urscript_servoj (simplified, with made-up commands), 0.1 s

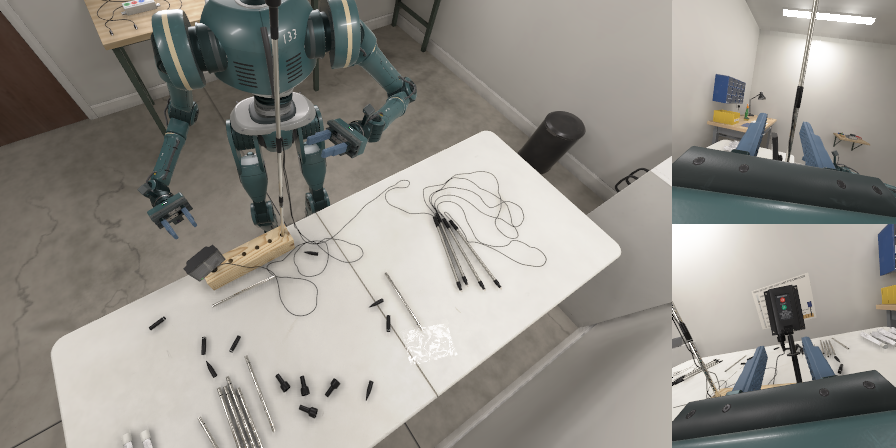R joints -27 12 26 100 -47 53 -110, 377 -336 947, 89 42 18, 43 -90 -2, 49. L joints 2 45 -22 133 -44 19 -88, 374 69 1178, 41 -86 30, -90 -44 -4, 46. Torso joints 483. Base. Camera 907 -63 1770, -46 17 -87, 27 96 4
right: servoj([-0.4743, 0.2012, 0.4608, 1.7397, -0.8185, 0.9295, -1.9258])
right: rq_move(141)
left: servoj([0.0326, 0.7893, -0.3773, 2.3222, -0.7612, 0.3234, -1.5320])
left: rq_move(147)
set_torso([0.483])
set_base([0.000, 0.000, 0.0000])

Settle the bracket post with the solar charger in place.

right: servoj([-0.4167, 0.2116, 0.4212, 1.6960, -0.8441, 0.9083, -1.9290])
right: rq_move(168)
set_base([0.000, 0.000, 0.0001])
